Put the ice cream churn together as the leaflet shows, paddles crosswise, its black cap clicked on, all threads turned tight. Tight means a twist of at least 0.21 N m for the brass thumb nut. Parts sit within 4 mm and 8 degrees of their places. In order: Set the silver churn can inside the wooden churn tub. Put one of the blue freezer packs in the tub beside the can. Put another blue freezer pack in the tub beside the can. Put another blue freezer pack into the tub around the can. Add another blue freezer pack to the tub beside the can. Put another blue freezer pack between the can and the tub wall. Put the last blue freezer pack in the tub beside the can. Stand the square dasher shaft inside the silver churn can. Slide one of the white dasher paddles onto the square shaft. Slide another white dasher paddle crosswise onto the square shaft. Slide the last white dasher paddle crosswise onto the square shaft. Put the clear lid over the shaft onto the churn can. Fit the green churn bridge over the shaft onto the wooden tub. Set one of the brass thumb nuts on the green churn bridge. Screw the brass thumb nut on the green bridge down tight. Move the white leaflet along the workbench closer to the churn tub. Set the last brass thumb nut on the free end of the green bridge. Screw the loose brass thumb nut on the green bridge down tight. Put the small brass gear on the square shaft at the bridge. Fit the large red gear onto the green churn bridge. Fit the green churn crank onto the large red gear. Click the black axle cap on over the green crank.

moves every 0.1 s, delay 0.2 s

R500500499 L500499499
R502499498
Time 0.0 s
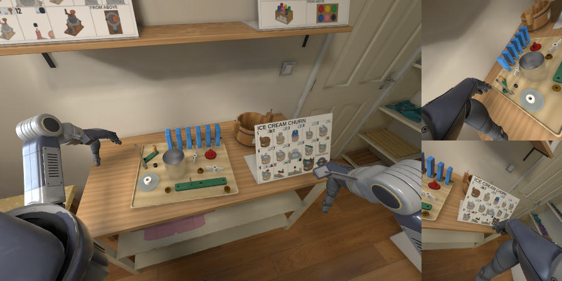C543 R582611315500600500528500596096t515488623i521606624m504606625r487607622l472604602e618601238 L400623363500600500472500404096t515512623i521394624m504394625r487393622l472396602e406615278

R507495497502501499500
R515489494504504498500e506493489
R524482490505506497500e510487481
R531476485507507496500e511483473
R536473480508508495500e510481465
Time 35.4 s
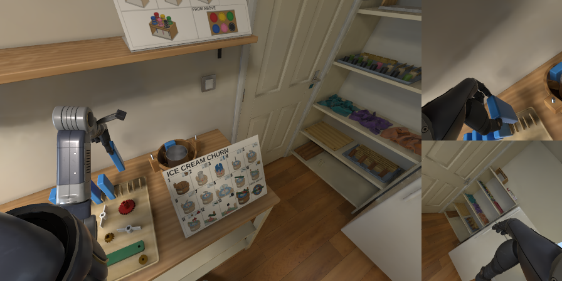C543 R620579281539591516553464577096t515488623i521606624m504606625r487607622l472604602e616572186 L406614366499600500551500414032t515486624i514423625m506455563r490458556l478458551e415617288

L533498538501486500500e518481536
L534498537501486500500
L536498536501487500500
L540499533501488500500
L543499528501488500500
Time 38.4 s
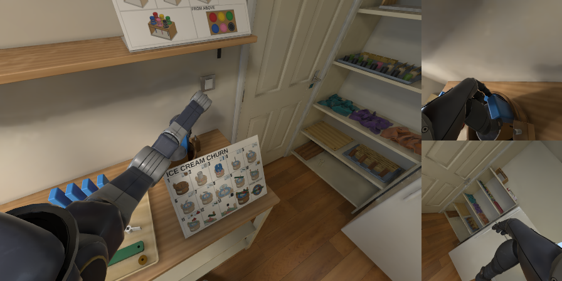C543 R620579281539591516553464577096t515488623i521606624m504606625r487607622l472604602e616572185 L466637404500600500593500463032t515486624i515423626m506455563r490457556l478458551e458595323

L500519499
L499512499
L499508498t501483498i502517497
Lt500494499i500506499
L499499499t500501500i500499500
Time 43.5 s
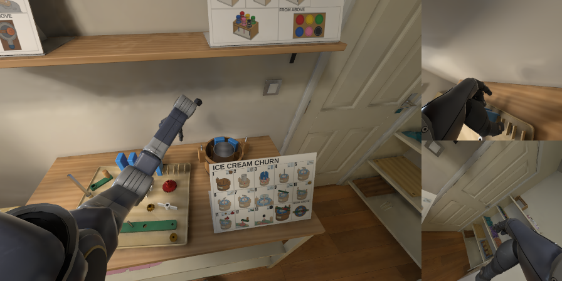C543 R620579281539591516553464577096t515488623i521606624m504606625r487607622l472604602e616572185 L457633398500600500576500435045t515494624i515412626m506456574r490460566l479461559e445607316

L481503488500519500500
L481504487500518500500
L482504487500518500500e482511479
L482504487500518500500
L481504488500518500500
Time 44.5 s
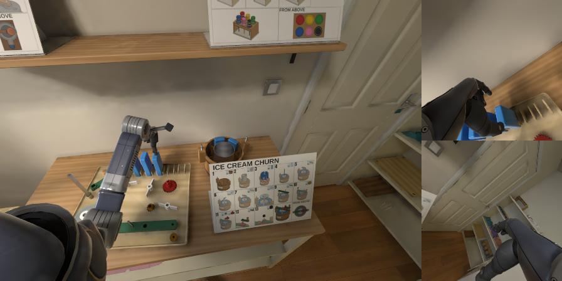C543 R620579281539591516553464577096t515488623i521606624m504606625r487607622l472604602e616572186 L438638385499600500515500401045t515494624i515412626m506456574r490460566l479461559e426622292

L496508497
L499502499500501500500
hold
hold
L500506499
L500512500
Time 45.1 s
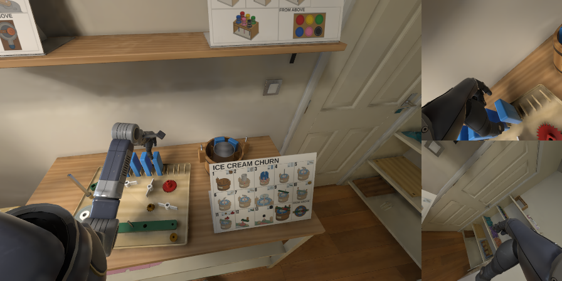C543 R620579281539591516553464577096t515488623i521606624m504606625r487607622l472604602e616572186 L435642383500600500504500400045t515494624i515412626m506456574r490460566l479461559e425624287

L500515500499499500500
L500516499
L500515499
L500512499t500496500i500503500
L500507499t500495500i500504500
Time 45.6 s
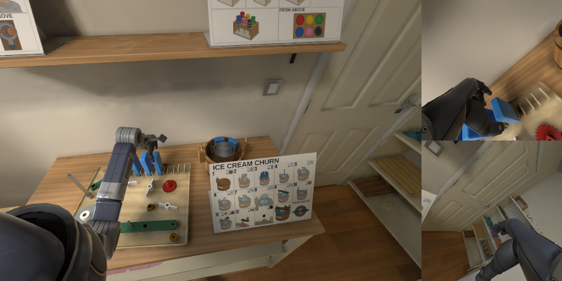C543 R620579281539591516553464577096t515488623i521606624m504606625r487607622l472604602e616572186 L435648384500600499505499400045t515494624i515412626m506456574r490460566l479461559e427625286

hold
Lt500496500i500504500
Lt500496500i500504500
Li500504500
Lt500497500i500504500
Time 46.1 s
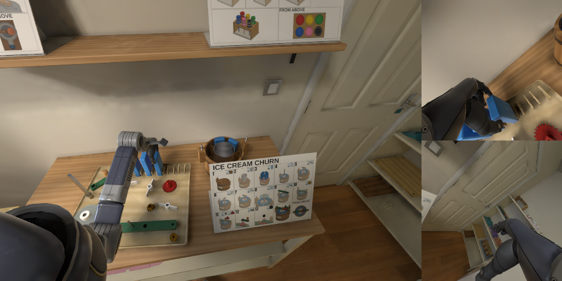C543 R620579281539591516553464577096t515488623i521606624m504606625r487607622l472604602e616572186 L435652384500600499505499400038t515489624i515416626m506456574r490460566l479461559e428626285

Lt500502500i500505500
Li500502500
Lt501492499i501507499m500500499r500500499l500500499
Lt501483498i502515497m500500497r500500497l500500497
Lt501477497i502521496
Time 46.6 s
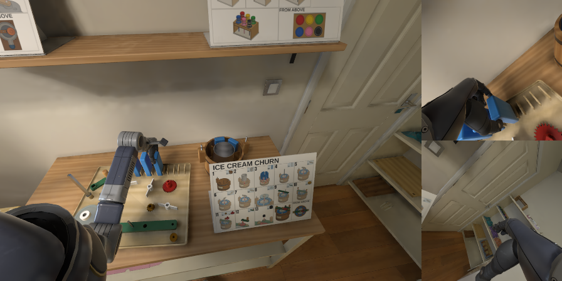C543 R620579281539591516553464577096t515488623i521606624m504606625r487607622l472604602e616572186 L435652384500600499505499400034t515488624i515422626m506456574r490460566l479461559e428626285

Lm500500497r500500497l501499497
Lt501477496i502522495m500500497r500500497l501499498
Lm500500497l501499498
L499498499t502478496m500500497r500500497l500500498
L500491499
L500481499m500500497r500499497l500500498e493495505
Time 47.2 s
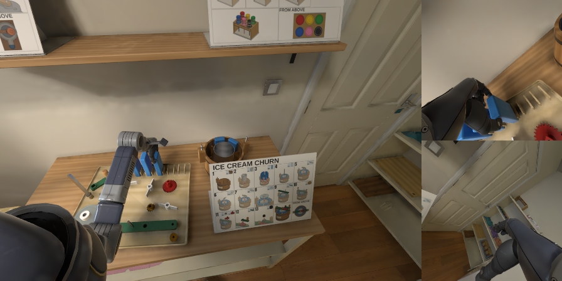C543 R620579281539591516553464577096t515488623i521606624m504606625r487607622l472604602e616572186 L435652384500600499505499400031t515486624i515423625m506456569r490460561l479460555e428626285

L500468499e489490511
L499456499m500500497r500499498l500499498
L499449499
L501447499
L505447499500501500500m500499499r500499499l500499499
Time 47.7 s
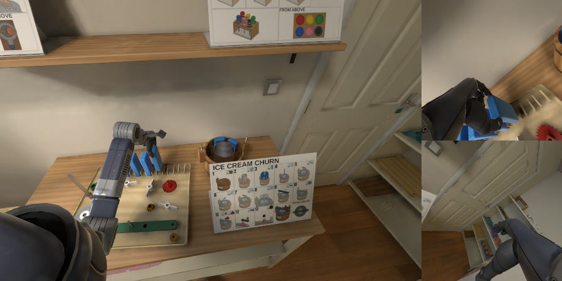C543 R620579281539591516553464577096t515488623i521606624m504606625r487607622l472604602e616572186 L435639384500600500505500400031t515486624i515423625m506456565r490459557l478460552e424622289

L510449498
L523457495500502500500e497479523
L536467493500504500500e503483521
L546481492500505500500e511491517
L551492492500505500500e516497514
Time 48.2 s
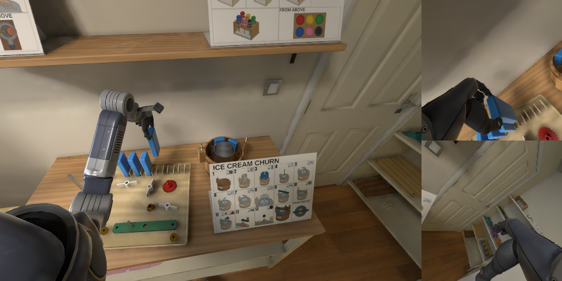C543 R620579281539591516553464577096t515488623i521606624m504606625r487607622l472604602e616572185 L440612383500600500504500400032t515486624i515423625m506455563r490458556l478458551e420611301

L552498491500505500500e518498512
L551499491500505500500e519498512
L551499491500505500500e521497512
L551499491500505499500e522496513
L552500491500506499500e523495513
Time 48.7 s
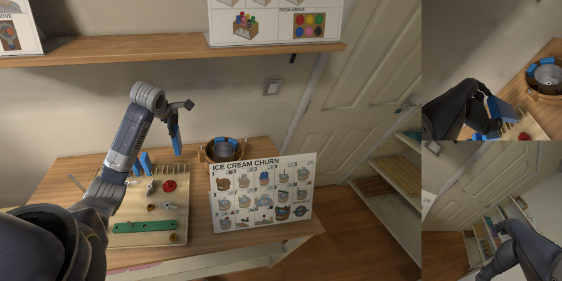C543 R620579281539591516553464577096t515488623i521606624m504606625r487607622l472604602e616572185 L468607379499600500494500400032t515486624i515423625m506455563r490458556l478458551e428609309

L552500492500506500500e525494513
L552499495500505500500e527491513
L551499499500505499500e528489513
L550499505500505499500e529486514
L549499512500504500500
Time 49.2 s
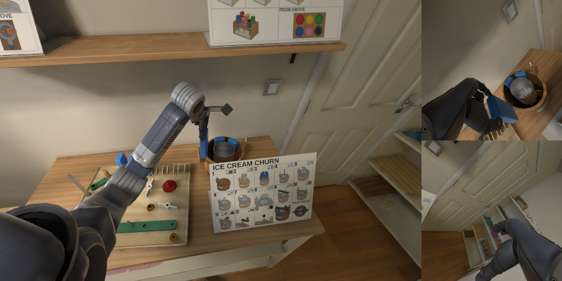C543 R620579281539591516553464577096t515488623i521606624m504606625r487607622l472604602e616572186 L497608375499600500484500401032t515486624i515423625m506455563r490458556l478458551e442605316

L547499519500504500500
L545501523500504499500
L540506523501503499500
L533511521501502499500
L518514512
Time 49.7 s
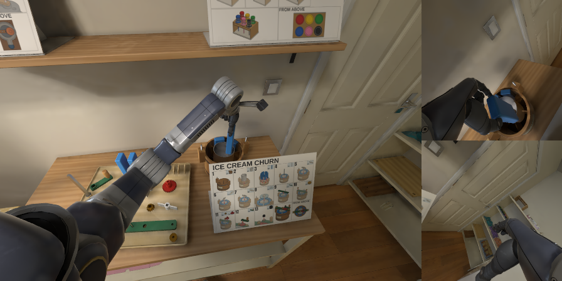C543 R620579281539591516553464577096t515488623i521606624m504606625r487607622l472604602e616572185 L525608383499600498476498403032t515486624i515423625m506455563r490458556l478458551e459595323

L504515504501501499500
L497511500
L496504499
hold
hold
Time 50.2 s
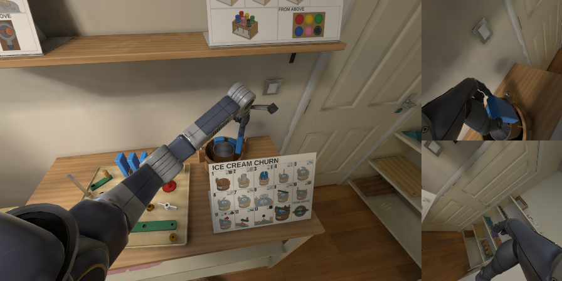C543 R619579281539591516553464577096t515488623i521606624m504606625r487607622l472604602e615572185 L534616389500600499473499404032t515486624i515423625m506455563r490458556l478458551e466594323

hold
L498504500
L497509501
L497511501499500499500
L498510500
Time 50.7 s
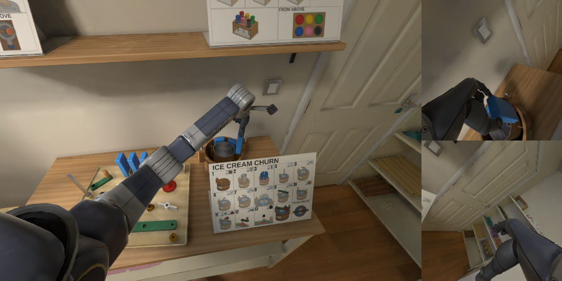C543 R620579281539591516553464577096t515488623i521606624m504606625r487607622l472604602e615572185 L534617389500600499473499404032t515486624i515423625m506455563r490458556l478458551e466594323

L498511499t500478496r500499500
L498514499
L499520499e497506497
L499525498
L498529499
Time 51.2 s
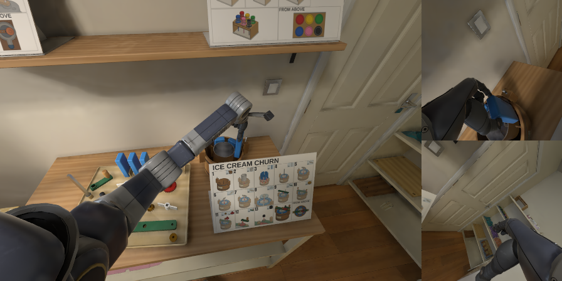C543 R620579281539591516553464577096t515488623i521606624m504606625r487607622l472604602e615572185 L534624390501600498473498404032t514486624i515423625m506455563r490457556l478458551e465598321

L498530499
L499530499
L500529499
L500525498
L499519498
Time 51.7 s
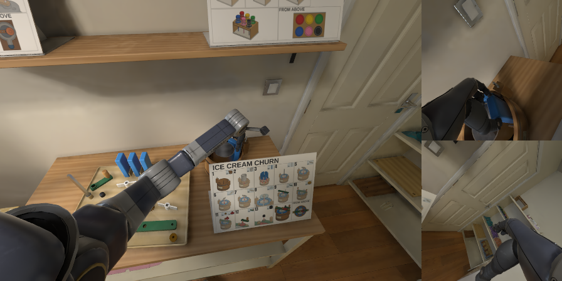C543 R620579281539591516553464577096t515488623i521606624m504606625r487607622l472604602e615572185 L534640389501600498473498404032t514486624i515423625m506455563r490457556l478458551e464603318

L498512499
L498508499t502483497i502517497
Lt501494500i501506500
L499499499500501500500t500501500i500499500
Lt500502500i500498500
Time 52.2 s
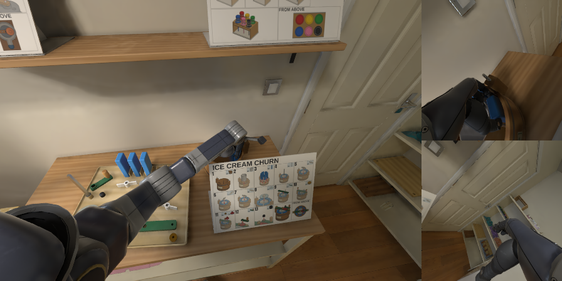C543 R620579281539591516553464577096t515488623i521606624m504606625r487607622l472604602e615572185 L534651389501600498473499404032t514486624i515423625m506455563r490457556l478458551e465607315

L498499500t500503500i500497500
Lt500504500i500496500
Lt501504500i500495500m500501505r500501502l501502504
Lt501502500m500502507r500502506l500501503
Lm500502508r500501504l501502506
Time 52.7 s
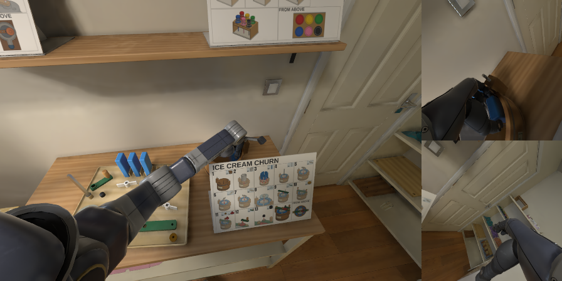C543 R620579281539591516553464577096t515488623i521606624m504606625r487607622l472604602e615572185 L534650389501600498472498404038t514490624i515419625m506455563r490457556l478458551e465606315

L499495499i500499500m500500506l500501503
L499487499m500499504r500500502l500500503
L494476499500499500500l500500502
L485467498r500500502e489493507
L472469498500498500500t500503500i500497500r500500502l501500502
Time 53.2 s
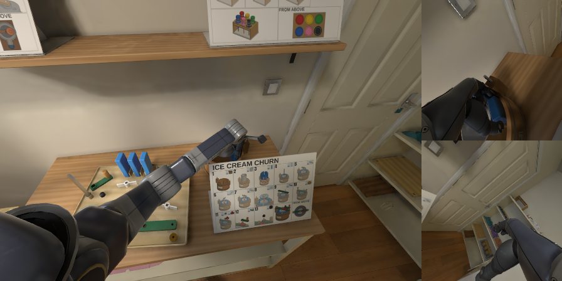C543 R620579281539591516553464577096t515488623i521606624m504606625r487607622l472604602e615572185 L534648389501600498472499404041t515492624i515415625m506457573r490459561l478460557e465606316

L457481497500496500500
L447493496500496500500r500500502l500500501
L444498496500496500500
L444501496500495501500r500501501e469513485
L445501496500495501500r500501501e471512485
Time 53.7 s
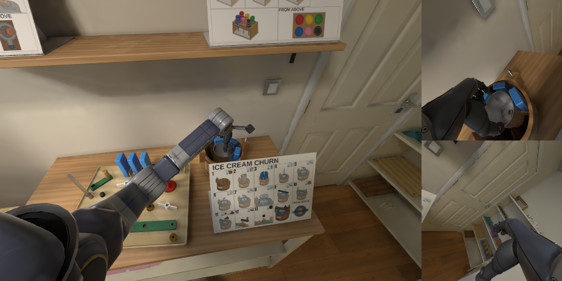C543 R619579281539591516553464577096t515488623i521606624m504606625r487607622l472604602e615572185 L517636388501600499477499403045t515494624i515412625m506456574r490459564l479460559e452609315

L446501496500496500500e474512483
L446501496500496500500e476511482
L445501496499496501500
L445502496499495501500
L445501496500495500500
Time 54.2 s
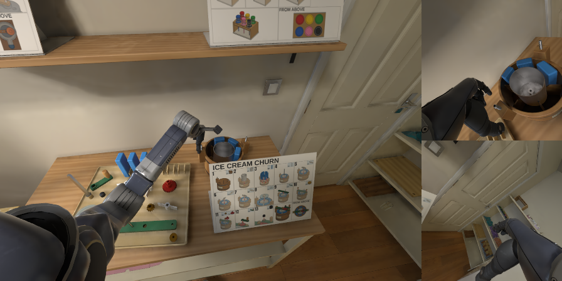C543 R620579281539591516553464577096t515488623i521606624m504606625r487607622l472604602e616572186 L487636387501600500486500401046t515495624i515412625m506456574r490460566l478460559e437616305

L445501496500496500500
L446501496500496500500
L446501496500495500500e484502485
L445501496500495501500
L445501496500495501500
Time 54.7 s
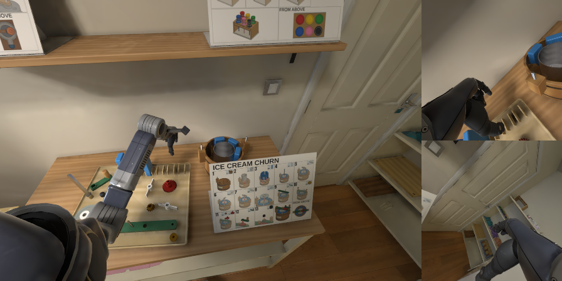C543 R620579281539591516553464577096t515488623i521606624m504606625r487607622l472604602e616572186 L456637385501600499495499400046t515495624i515412625m506456574r490460566l478460559e428621294

L447502495500496500500
L450503496500496500500
L461505497500497500500
L477509498500498501500
L490509498
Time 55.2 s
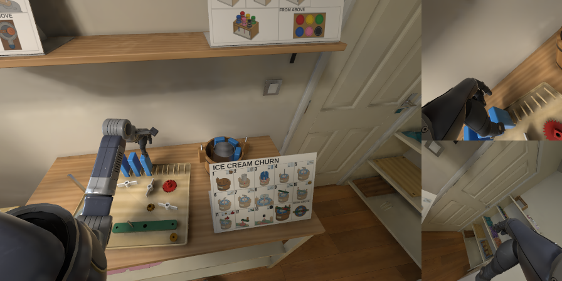C543 R620579281539591516553464577096t515488623i521606624m504606625r487607622l472604602e616572186 L427639383500600499503499400046t515495624i515412625m506456574r490460566l478460559e421621288

L497505499
hold
hold
hold
hold
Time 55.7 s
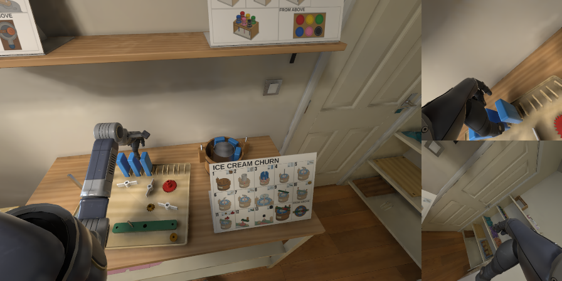C543 R620579281539591516553464577096t515488623i521606624m504606625r487607622l472604602e616572186 L420642383500600499505499400046t515495624i515412625m506456574r490460566l478460559e420622286

hold
L501499499
hold
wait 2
L500506499501500499500
L500512499e501503494
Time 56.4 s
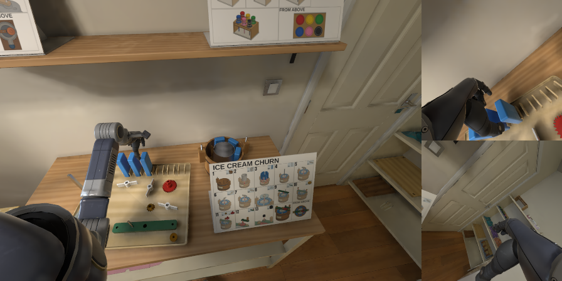C543 R620579281539591516553464577096t515488623i521606624m504606625r487607622l472604602e616572186 L421642383499600499505499400046t515495624i515412625m506456574r490460566l478460559e420622286

L500515499
L500516499
L501515499
L500512499t500496500i500504500
L500507499t500495500i500505500
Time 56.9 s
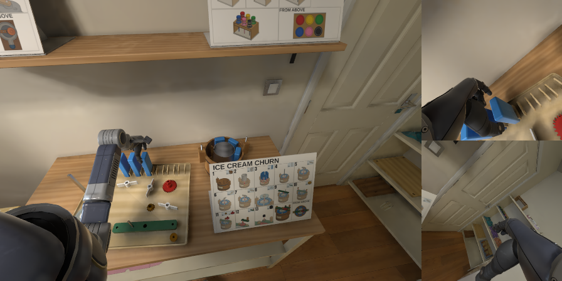C543 R620579281539591516553464577096t515488623i521606624m504606625r487607622l472604602e616572186 L421649383500600500505500400046t515495624i515412625m506456574r490460566l478460559e422623284

Li500505500
Lt500496500i500505500
Lt500496500i500505500
Lt500496500i500505500
Lt500497500i500505500
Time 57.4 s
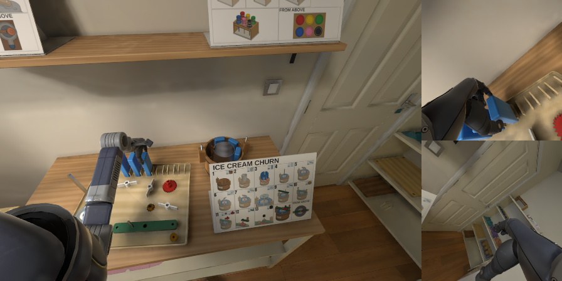C543 R620579281539591516553464577096t515488623i521606624m504606625r487607622l472604602e616572186 L421652383500600500505500400036t515489624i515419625m506456574r490460566l478460559e423624283

Lt500500499i500501500
Lt501492499i501509499m500500499r500500499l501500499
Lt501483498i502516497m500500497r500500497l501500497
Lt501478497i502521496
Lm500500497r500500497
Lt501477496i502522495m500500497r500500497l500500498
Lm500500497l500500498
Lm500500497r500500497l500499498
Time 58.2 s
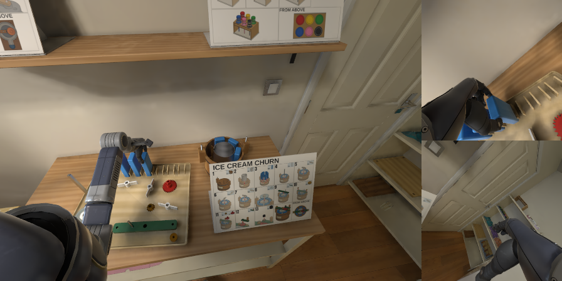C543 R620579281539591516553464577096t515488623i521606624m504606625r487607622l472604602e616572186 L421652383500600500505500400031t515486624i515423625m506456571r490460563l479460557e423624283

hold
L500492499m500500497r500499497l500499498
L500481499
L501467499m500500497l500499498
L506458497500502500500m500499498r499499498l500499498
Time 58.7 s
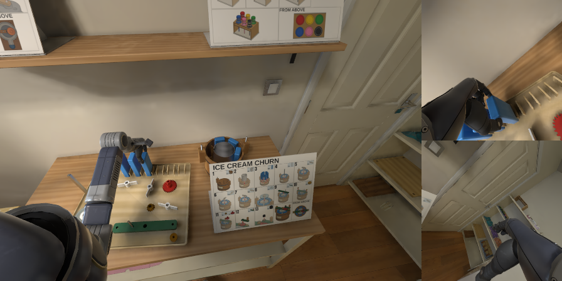C543 R620579281539591516553464577096t515488623i521606624m504606625r487607622l472604602e616572186 L421651383500600500505500400031t515486624i515423625m506456566r491460559l479459554e422624283

L520459494500508500500
L534466491500513500500e494492510
L542476489500516500500r500498499e497494508
L545484489500517500500
L546489489500518500500
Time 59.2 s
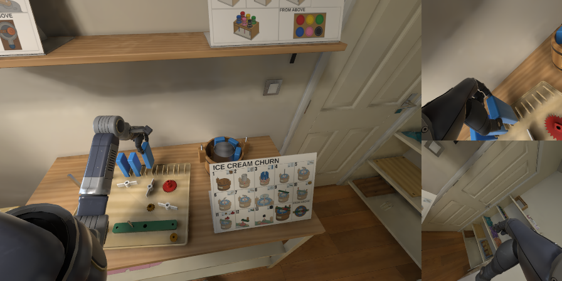C543 R620579281539591516553464577096t515488623i521606624m504606625r487607622l472604602e616572186 L430632381500600500494500400032t515486624i515423625m506455563r490458556l478458551e419620288

L546490488500518499500
L546490488500518499500
L546490489499518500500
L546489489500518500500e504492515
L546490488500518500500e504492515
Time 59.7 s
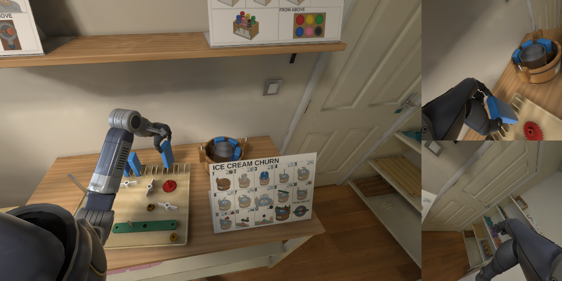C543 R620579281539591516553464577096t515488623i521606624m504606625r487607622l472604602e616572186 L455625375500600501461501408032t515486624i515423625m506455563r490457555l478458551e422619292

L546490488500518500500
L545490489500518499500
L545490489500518499500
L546490489500518500500
L546490491500517500500
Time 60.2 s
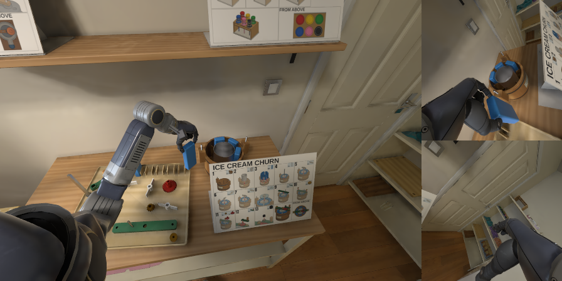C543 R620579281539591516553464577096t515488623i521606624m504606625r487607622l472604602e616572186 L481620369500600500432500427032t515486624i515423625m506455563r490457555l478458551e426615301

L545490493500517499500
L544490500500518499500e519480524
L542490508500518499500
L537492519500516499500
L531494527500513499500
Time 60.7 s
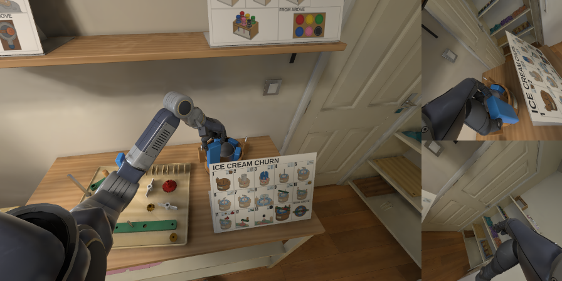C543 R620579281539591516553464577096t515488623i521606624m504606625r487607622l472604602e616572186 L507615366500600500411500454032t515486624i515423625m506455563r490457555l478458551e435607314

L520500522500509499500
L509504513501505499500
L501504505
L499502500
hold
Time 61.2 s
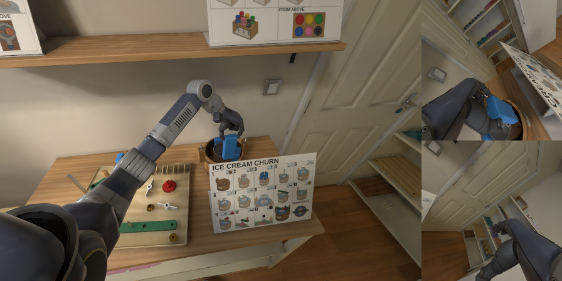C543 R620580281539591516553464577096t515488623i521606624m504606625r487607622l472604602e615572185 L522615376500600499403500475032t515486624i515423625m506455563r490457555l478458551e447596323

L498500499500500500500
hold
hold
hold
hold
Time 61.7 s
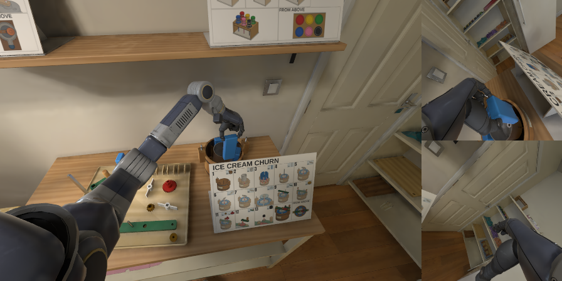C543 R620579281539591516553464577096t515488623i521606624m504606625r487607622l472604602e616572185 L522616377500600500403500475032t515486624i515423625m506455563r490457555l478458551e448596323

L498498498
hold
L498499499
hold
hold
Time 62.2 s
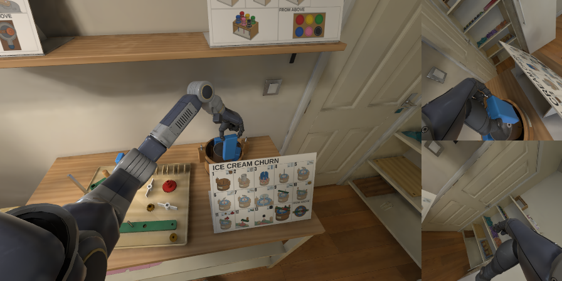C543 R620579281539591516553464577096t515488623i521606624m504606625r487607622l472604602e616572185 L522615377500600500403500475032t515486624i515423625m506455563r490457555l478458551e447596323

hold
L499504498
L500509497
L499511498
L499510499
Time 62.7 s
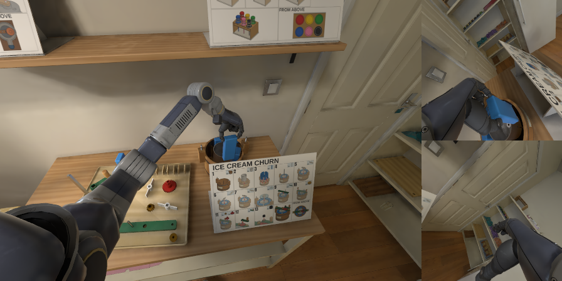C543 R620579281539591516553464577096t515488623i521606624m504606625r487607622l472604602e616572185 L522617377500600500403500475032t515486624i515423625m506455563r490457555l478458551e447597322

L499511499
L499513498
L499520498
L499526499
L499529499e499509494
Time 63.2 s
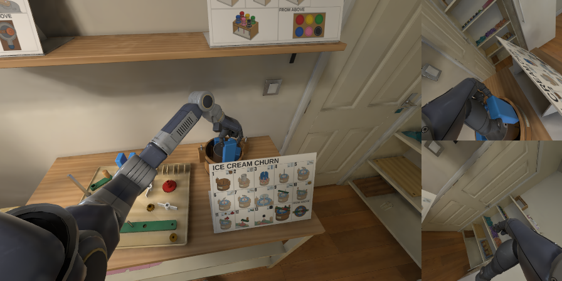C543 R620579281539591516553464577096t515488623i521606624m504606625r487607622l472604602e616572185 L522625376500600500403500475032t515486624i515423625m506455563r490457555l478458551e447601320

L499530499
L498530499
L499529498
L499525498
L499520499
